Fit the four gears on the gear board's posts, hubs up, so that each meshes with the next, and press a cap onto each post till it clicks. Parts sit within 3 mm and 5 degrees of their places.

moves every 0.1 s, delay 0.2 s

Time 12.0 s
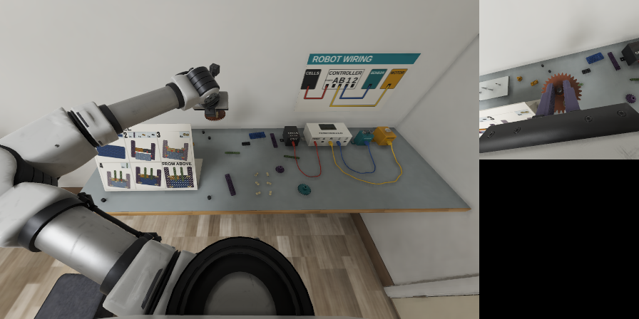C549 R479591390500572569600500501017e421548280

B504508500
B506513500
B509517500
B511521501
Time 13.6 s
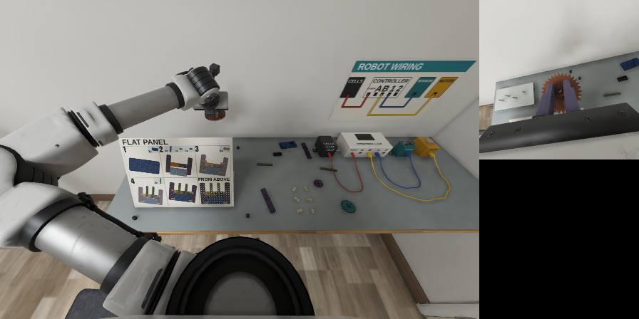C549 R479591390500572569600500501017e423548278

B523547501
B523546501
B522545501
B521543501
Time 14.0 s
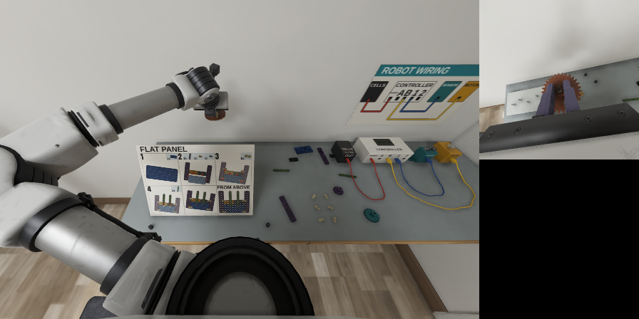C549 R479591390500572569600500501017e423548278

B520541500
B520539500
B518537500
B516533501
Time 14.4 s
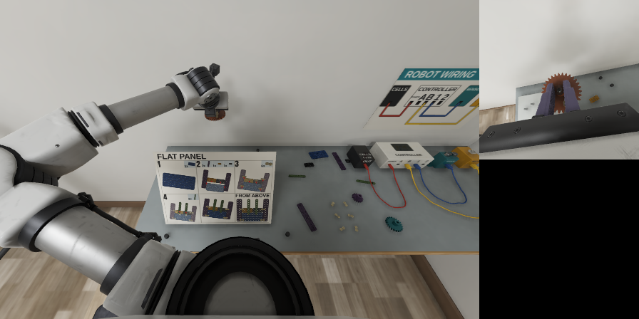C549 R479591390500572569600500501017e423548279

B514530501
B513526501
B511522500
B509518500
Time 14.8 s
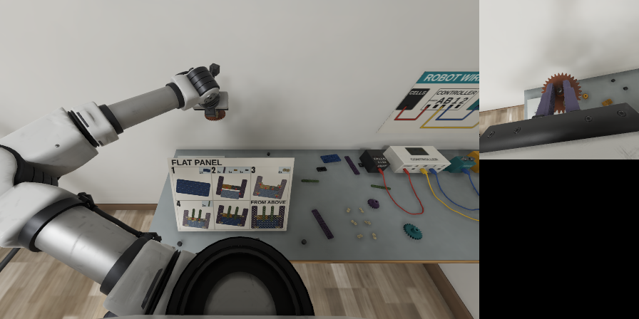C549 R479591390500572569600500501017e422548279

B507514500
B505510500
hold
hold
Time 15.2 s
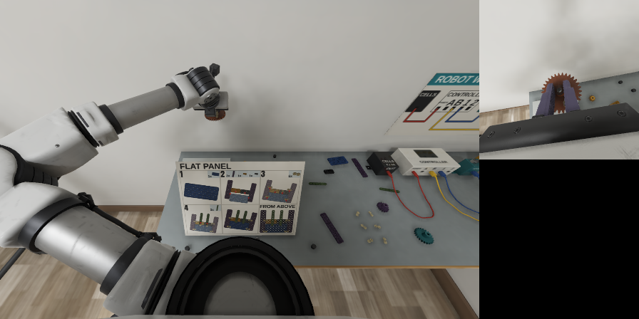C549 R479591390500572569600500501017e421548279

hold
R499506498500504500500
R496514498500509500500
R494521496500514500500
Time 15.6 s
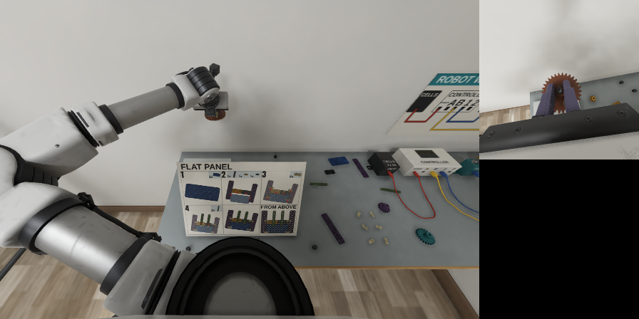C549 R479591390500572569600500500017e421548280

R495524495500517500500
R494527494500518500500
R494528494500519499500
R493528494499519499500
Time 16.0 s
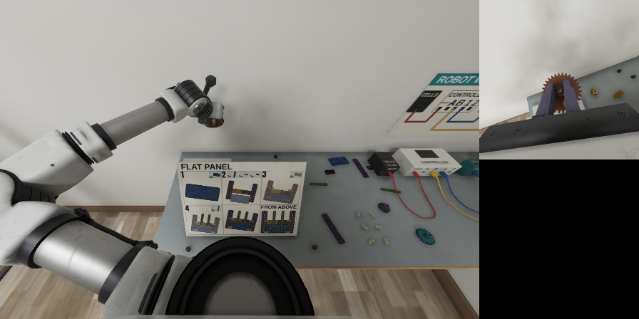C549 R477600388513572568598500480017e417555275

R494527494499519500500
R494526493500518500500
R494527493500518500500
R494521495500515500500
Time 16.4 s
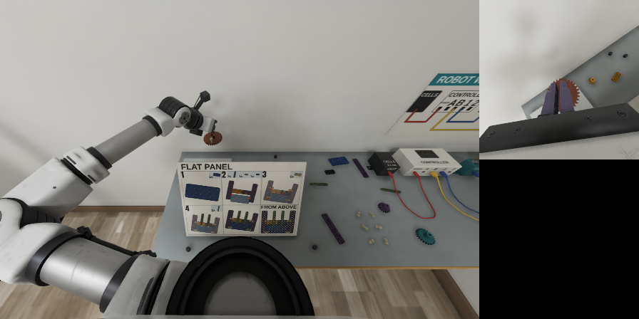C549 R474612386533572561588500453000e413570269

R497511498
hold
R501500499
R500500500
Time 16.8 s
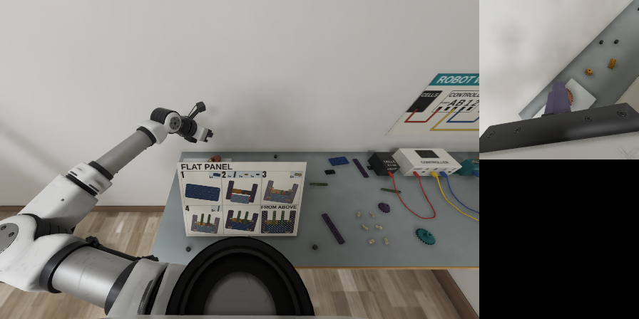C549 R473617384541572556581500442000e412577268

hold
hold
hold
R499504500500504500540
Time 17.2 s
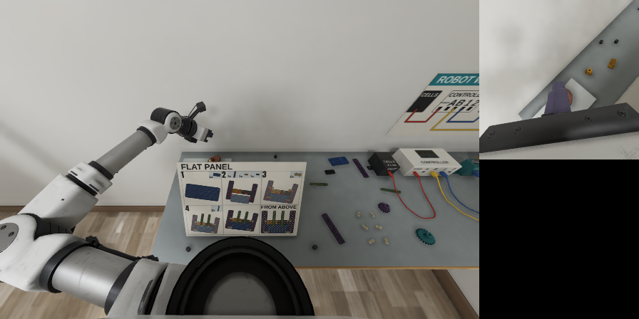C549 R473617384540572556581500442000e412577268

R498509499500509500540
R497515499500514499540
R496517499500516500540
R495519498500517500540
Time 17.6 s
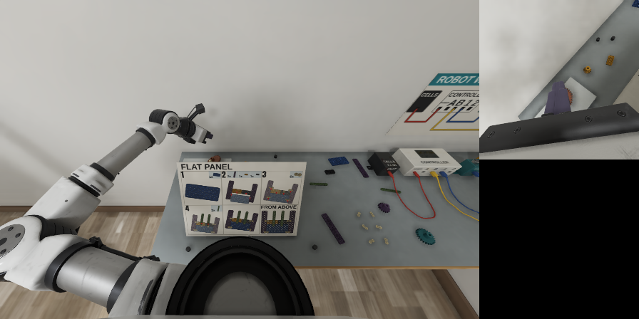C549 R472620384545572553577500436000e412579268

R496518498500518500540
R496519498500518499540
R496519498500518500528
R495520497500518500500
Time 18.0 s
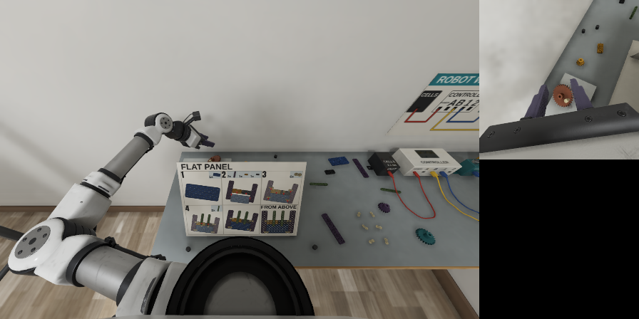C549 R471627384556572541559500419049e414589271

R495519497500518500500
R494518498500517500500
R495516498500516500500
R496514498500513500500
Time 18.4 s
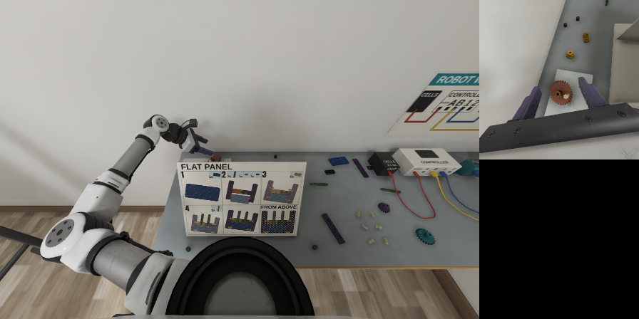C549 R469635382565572525537500407070e417596277

R497510499500509500500
R498505500
hold
R500500500500500501500
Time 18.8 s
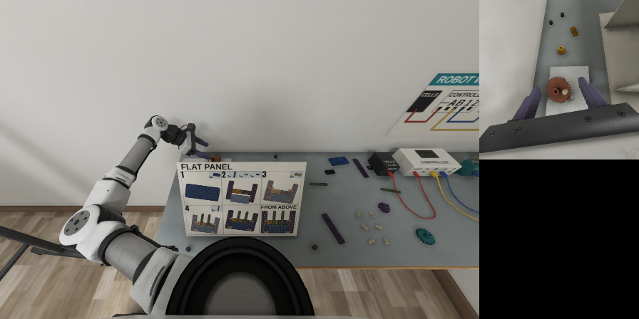C549 R467640382569571514521500402070e419598282

hold
hold
R499501501498497500468
R499503503495493499500
